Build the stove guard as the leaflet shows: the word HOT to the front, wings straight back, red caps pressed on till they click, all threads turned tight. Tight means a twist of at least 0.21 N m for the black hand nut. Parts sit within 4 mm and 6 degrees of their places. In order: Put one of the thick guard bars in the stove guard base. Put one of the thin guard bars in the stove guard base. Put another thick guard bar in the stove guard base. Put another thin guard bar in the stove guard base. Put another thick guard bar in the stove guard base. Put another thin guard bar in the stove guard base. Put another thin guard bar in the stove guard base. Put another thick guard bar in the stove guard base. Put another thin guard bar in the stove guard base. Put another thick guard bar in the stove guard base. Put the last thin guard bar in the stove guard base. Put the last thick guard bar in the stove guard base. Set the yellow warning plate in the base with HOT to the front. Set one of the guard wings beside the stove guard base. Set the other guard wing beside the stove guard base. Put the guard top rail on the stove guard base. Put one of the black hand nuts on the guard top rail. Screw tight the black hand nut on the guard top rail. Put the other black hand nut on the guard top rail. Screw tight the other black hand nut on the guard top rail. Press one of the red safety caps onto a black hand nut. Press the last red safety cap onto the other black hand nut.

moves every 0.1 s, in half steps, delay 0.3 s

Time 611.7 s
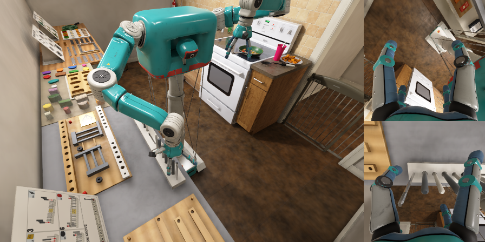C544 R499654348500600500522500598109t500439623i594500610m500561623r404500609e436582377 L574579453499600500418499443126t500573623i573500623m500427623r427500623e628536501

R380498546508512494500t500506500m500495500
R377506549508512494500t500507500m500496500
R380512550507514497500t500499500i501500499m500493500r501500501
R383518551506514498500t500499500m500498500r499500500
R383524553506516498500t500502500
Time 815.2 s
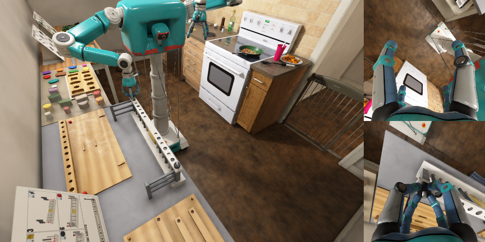C544 R430651462500600500516500401021t500483623i517500623m500517623r482500622e360579463 L530579523499600500415499447126t500573623i573500623m500427623r427500623e586536568

R499496503500598500500
R499496503499598498500
R499496503497596499500m500480489
R499496503498598501500
R499496503500598500500
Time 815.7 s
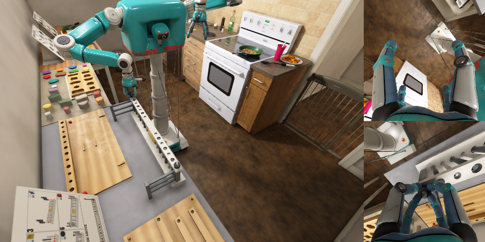C544 R430651462500600501437500422020t500483622i517500623m500517623r482500622e359582465 L530579522499600500415499447126t500573623i573500623m500427623r427500623e586536568

R499496503499598498500t500514493i481500490r517500491
R499496503499598498500
R500496504500596500500
R500496504500594500500
R500496504500586500500
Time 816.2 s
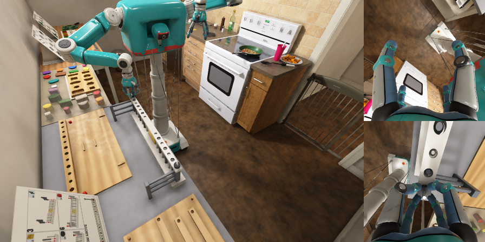C544 R430651462500600500400500504020t500483623i517500623m500517623r483500622e358587467 L530579522499600500415499447126t500573623i573500623m500427623r427500623e586536568

R500494504500578500500
R500494504500572500500
R500496504500570500500
R500496504498570501500
R500494504498570501500i482499490m500481489r516499492
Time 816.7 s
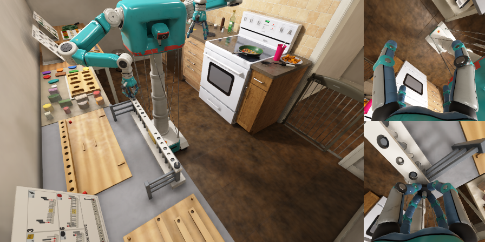C544 R430651462500600500436500577020t500483623i517500623m500517623r483500622e358592469 L530579522499600500415499447126t500573623i573500623m500427623r427500623e586536568

R500496504499570498500
R500496504499570498500
R500494504500572500500
R502494504500572500500e502514506
R502496504500572500500
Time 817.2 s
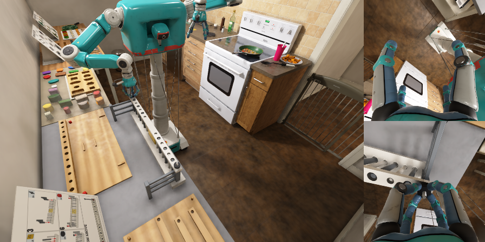C544 R430651462500600500498500600020t500483623i517500623m500517623r483500622e358597472 L530579522499600500415499447126t500573623i573500623m500427623r427500623e586536568

R500496504500568500500
R500494504500552500500
R501498502500480500500
hold
R499496503
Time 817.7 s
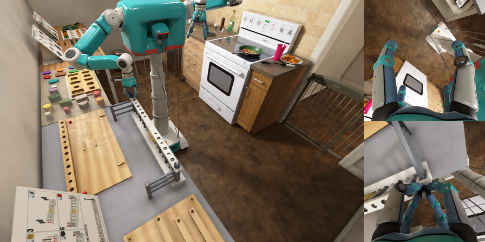C544 R430651462500600500563500577021t500483623i517500623m500517623r482500622e359601474 L530579522499600500415499447126t500573623i573500623m500427623r427500623e586536568

hold
hold
R499496503500516500500i483499490m500482490r516499492
R499496503500530500500i483499490r516499492
R501496502500522500500t500513493i483499491r516499492
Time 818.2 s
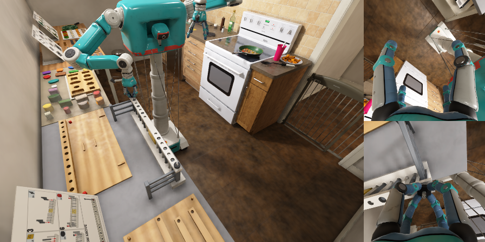C544 R430651462500600500552500585020t500483623i516500622m500517622r482500622e359601474 L530579523499600500415499447126t500573623i573500623m500427623r427500623e586536568

Ri482499491r516499492
Rt500514493i482499490m500481490r516499492
R499496503500502500500i482498490r516498492
Ri482498490r516498492
Ri482498490r516498492
Rt500513493i487498494r512498494
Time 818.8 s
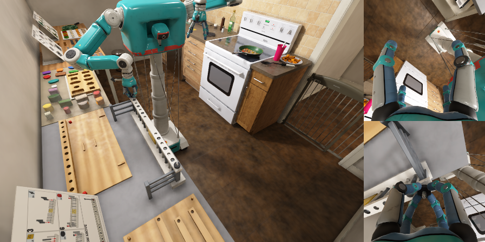C544 R430651462500600500564500577021t500483623i517500622m500517623r482500622e359602474 L530579523499600500415499447126t500573623i573500623m500427623r427500623e586536568

Rt500505498i496498499m500490496r502498500
Rt500484505i521499506m500514505r472499506
Rt500463505i562500497m500537505r440500498
Rt500453501i568500491m500551500r435500491
Rt500465497i558500480m500536498r446500480
Rt500478495m500526495
Rt500491497
Rt500495498i506500495
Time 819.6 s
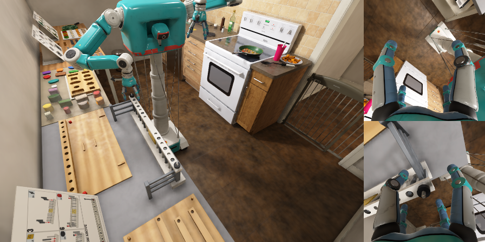C544 R430651462500600500564500576098t500443628i574500623m500555628r425500622e359602474 L530579523499600500415499447126t500573623i573500623m500427623r427500623e586536568

Rt500497499
R500494500t500503499m500497499
R500476500t500512500m500488499
R495456498500498500500t500512500
R466454486502486499500t500510500m500490499
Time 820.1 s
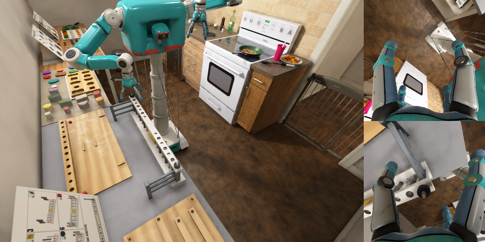C544 R430651462500600500565500576126t500428623i596500609m500572624r404500609e359602474 L530579523499600500415499447126t500573623i573500623m500427623r427500623e586536568

R434466471506472500500t500507500m500489500
R404488458509462501500t500505500m500488500
R388508449509454501500t500505500m500488500
R383518447506452500500t500505500m500488500
R379522449506452498500t500507500m500488500
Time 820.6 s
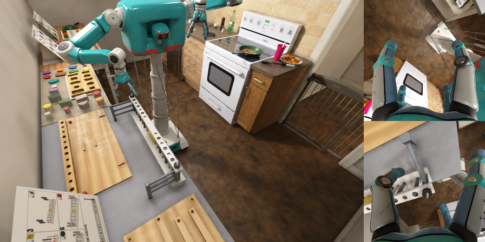C544 R420642457500600503553497585098t500444624i596500608m500555623r404500609e352593474 L530579523499600500415499447126t500573623i573500623m500427623r427500623e586536568

R378524451503454497500t500508500m500488500
R378526456501454497500t500508500m500488500
R377532465500454496500t500508500m500488500
R378538473500454496500t500510500m500488500e479488528
R379546479497454497500t500512500m500495500
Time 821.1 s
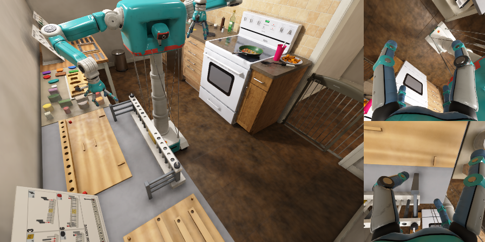C544 R388649443499600508512493599070t500454624i596500608m500537623r404500609e337576484 L530579523499600500415499447126t500573623i573500623m500427623r427500623e586536568

R382552487495456498500t500513500m500495500
R387554495495458498500t500510500m500499500
R396552500493462499500t500505498i499500501m500489497r501500501
R410548503493466499500t500504500i501500500m500498500r499500500
R426544505494472500500t500506498i499500501m500493497r501500501
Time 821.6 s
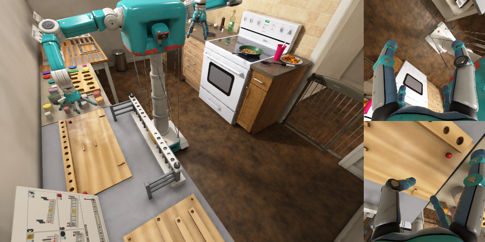C544 R355661436500600505470495595042t500470624i596500608m500526623r404500609e331572491 L530579523499600500415499447126t500573623i573500623m500427623r427500623e586536568

R454542504496482500500t500511496i495500504m500488494r504500503
R481540501t500501500i500500499m500503501r500500499
R496524500498498501500t500497502i502500498r497500497
Ri503500498r497500497
Rr497500497
